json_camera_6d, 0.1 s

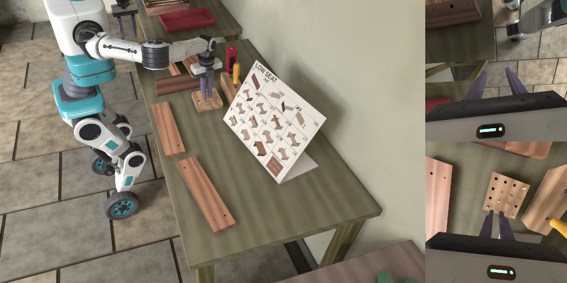R -26 -208 1525, 0 71 71, 90 -31 32, 16. L -457 -585 1855, 0 71 70, -93 26 -27, 56. Base. Camera 998, 0 -71 -70
{"right": {"position": [-0.026, -0.208, 1.525], "rotation": [-0.446, -0.633, 0.633, 0.895, -0.312, 0.319], "gripper": 0.016}, "left": {"position": [-0.457, -0.585, 1.855], "rotation": [0.372, 0.651, -0.661, -0.928, 0.259, -0.268], "gripper": 0.056}, "base": [0.000, 0.000, 0.000]}

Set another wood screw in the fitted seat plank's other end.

{"right": {"position": [-0.024, -0.203, 1.523], "rotation": [-0.444, -0.628, 0.639, 0.896, -0.311, 0.318], "gripper": 0.016}, "left": {"position": [-0.457, -0.585, 1.856], "rotation": [0.372, 0.652, -0.661, -0.928, 0.259, -0.268], "gripper": 0.056}, "base": [0.000, 0.000, 0.000]}
